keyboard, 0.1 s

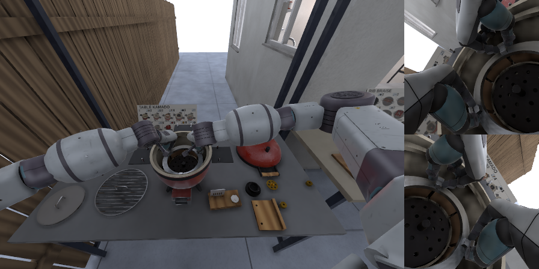R -15 548 501, 23 96 15, -50 -2 87, 5, tips 21 40 153, 24 75 154, 9 56 79. L -188 547 500, -24 96 15, -50 1 -87, 6, tips 22 -38 153, 24 -72 155, 9 -56 78. Base. Head -21 41. Camera 733, 0 66 75, 100 0 0

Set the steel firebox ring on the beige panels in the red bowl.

R> z5 thumb 0 -4 0 index 0 4 0 middle 0 0 1 L> z5 thumb 0 3 0 index 0 -4 -1 middle 0 1 3
